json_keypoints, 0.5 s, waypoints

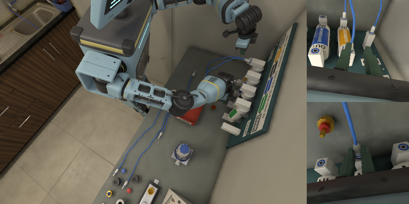R 595 -53 67, 31 -9 -95, 27 96 -1, 13. L 603 130 316, 31 18 -93, 27 93 26, 25. Base. Camera 355 -533 935, -21 40 -89, 96 25 -12
{"right": {"points": [558.6, -41.9, 180.8, 590.8, -68.9, 67.2, 599.8, -37.1, 67.0]}, "left": {"points": [566.0, 109.0, 428.5, 609.4, 151.1, 322.4, 597.1, 109.0, 310.4]}, "base": [0.0, 0.0, 0.000]}

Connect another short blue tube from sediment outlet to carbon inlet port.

{"right": {"points": [572.4, -50.8, 180.0, 609.2, -72.2, 67.4, 615.0, -52.9, 67.4]}, "left": {"points": [568.2, 108.6, 426.7, 612.1, 150.4, 320.6, 600.2, 108.1, 308.8]}, "base": [0.4, -0.1, 0.000]}
